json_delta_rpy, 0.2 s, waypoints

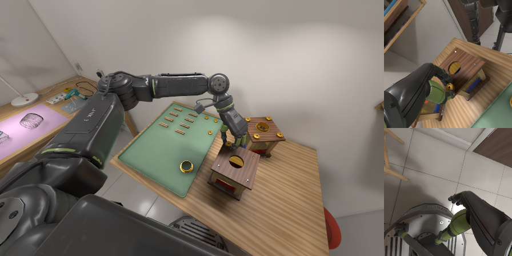R -63 -312 445, 37 52 -77, -37 -67 -64, 96, tips 15 -12 123, 21 106 124, 4 106 125, -13 107 122, -28 104 102. L 413 -15 1019, -1 0 -100, 44 90 0, 17, tips 15 -31 124, 23 -63 126, 6 -63 125, -10 -43 56, -22 -42 51. Base. Head 19 48. Camera 95 25 1424, 63 22 -74, 32 -95 0

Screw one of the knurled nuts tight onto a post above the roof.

{"right": {"position": {"x": 0.1, "y": 0.1, "z": 0.0}, "rotation": {"roll": 0.0, "pitch": -0.3, "yaw": 0.0}, "index": {"index_x": 0.0, "index_y": -0.1, "index_z": 0.0}, "ring": {"ring_x": 0.0, "ring_y": -0.1, "ring_z": 0.0}}, "left": {"position": {"x": 0.5, "y": -0.2, "z": 0.0}, "rotation": {"roll": 0.0, "pitch": -0.2, "yaw": -44.0}, "grip": 0.03, "thumb": {"thumb_x": 0.0, "thumb_y": -20.0, "thumb_z": -7.0}, "index": {"index_x": -1.0, "index_y": 12.0, "index_z": -4.0}, "middle": {"middle_x": -0.1, "middle_y": 9.3, "middle_z": -3.8}, "ring": {"ring_x": -0.1, "ring_y": 0.5, "ring_z": 0.3}, "little": {"little_x": 0.6, "little_y": 0.9, "little_z": -0.1}}, "base": {"forward": 0.0, "left": -0.1, "turn_left": 0.1}, "head": {"pan": -0.5, "tilt": -0.1}}
